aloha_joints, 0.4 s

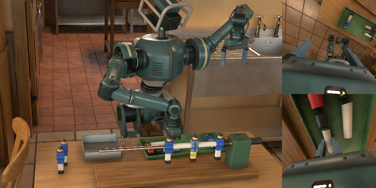R joints 84 36 -100 102 -99 77 -13, 442 -130 21, 1 0 -100, -99 16 -1, 21. L joints -14 136 43 109 139 -92 44, 345 234 372, 0 0 -100, 0 -100 0, 110. Torso joints 355. Base. Camera 1870 -972 984, -83 39 -39, 41 91 5
[-0.244, 2.381, 0.754, 1.906, 2.429, -1.606, 0.770, 1.00, 1.458, 0.622, -1.751, 1.782, -1.725, 1.344, -0.226, 0.19, 0.355, 0.000, 0.000, 0.000]

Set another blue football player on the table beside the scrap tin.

[-0.244, 2.381, 0.754, 1.905, 2.429, -1.606, 0.770, 1.00, 1.458, 0.622, -1.751, 1.783, -1.725, 1.344, -0.226, 0.32, 0.355, 0.000, 0.000, 0.000]
